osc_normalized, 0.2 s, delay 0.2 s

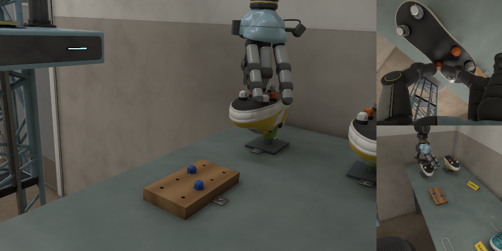R 547 346 952, 0 1 -100, 64 -77 0, 7, tips 0 -17 158, 30 117 163, 0 13 160, -30 118 163. Camera 819 -349 1083, -52 80 -30, 83 55 6

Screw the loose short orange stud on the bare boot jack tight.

[0.000, 0.000, 0.000, 0.005, -0.001, -0.598, 1.00, 0.000, 0.003, -0.006, 0.000, -0.020, 0.007, 0.000, -0.006, -0.003, 0.000, 0.000, 0.000]
